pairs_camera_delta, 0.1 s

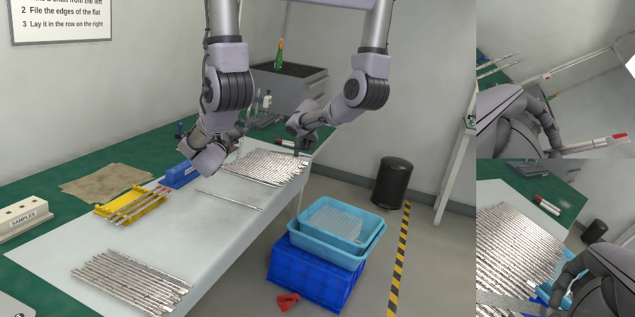R 218 -10 1466, -20 90 38, 37 -29 88, 0, tips 15 34 109, 21 52 110, 5 45 63, -12 43 56, -28 40 51. L 30 -112 1243, 86 -36 36, 49 37 -79, 0, tips 15 -37 108, 21 -53 109, 5 -45 63, -12 -43 56, -28 -40 51. Base. Camera 646, 11 -92 -38

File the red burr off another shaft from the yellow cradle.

R: position x=+2 y=-2 z=+3 rotation rx=+0.1 ry=+0.0 rz=-0.1 thumb thumb_x=+3 thumb_y=+12 thumb_z=-6 index index_x=-1 index_y=-11 index_z=-8 middle middle_x=+0 middle_y=+0 middle_z=+0 ring ring_x=+0 ring_y=+0 ring_z=+0 little little_x=+0 little_y=+0 little_z=+0 | L: position x=+2 y=-2 z=+3 rotation rx=+0.2 ry=+0.1 rz=+0.0 thumb thumb_x=+2 thumb_y=-9 thumb_z=-3 index index_x=-1 index_y=+10 index_z=-7 middle middle_x=+0 middle_y=+0 middle_z=+0 ring ring_x=+0 ring_y=+0 ring_z=+0 little little_x=+0 little_y=+0 little_z=+0 | base forward=+25 left=-18 turn_left=-4.9
